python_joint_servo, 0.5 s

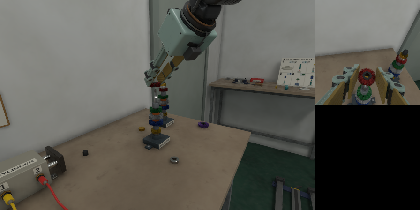R joints 44 27 139 149 37 10, 621 -432 262, 71 -26 -66, -34 -94 0, 42. Torso joints 164. Camera 266 49 351, 56 -77 -30, -81 -58 -2
arm.servo_j([0.777, 0.473, 2.428, 2.593, 0.643, 0.167])
arm.gripper.move(0.042)
torso.move(0.164)

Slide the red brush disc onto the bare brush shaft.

arm.servo_j([0.788, 0.539, 2.438, 2.603, 0.711, 0.112])
arm.gripper.move(0.032)
